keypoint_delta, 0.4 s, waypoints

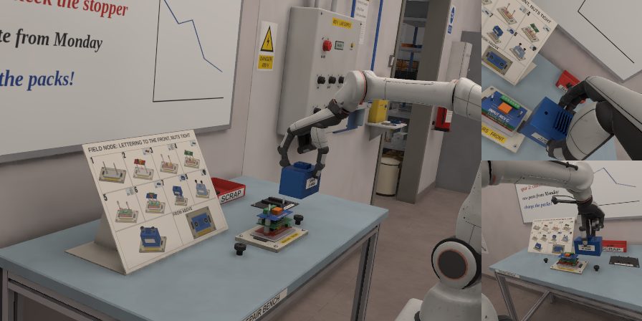R 213 334 1543, 1 100 1, -86 0 52, 67, tips 22 22 177, 34 110 178, 9 110 177, -14 59 80, -31 59 73. Base. Camera 513, 2 21 98, 99 -10 0

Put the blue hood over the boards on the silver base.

R451482427486500506511500490t501519497i499490499m500491498r500501499l501500500
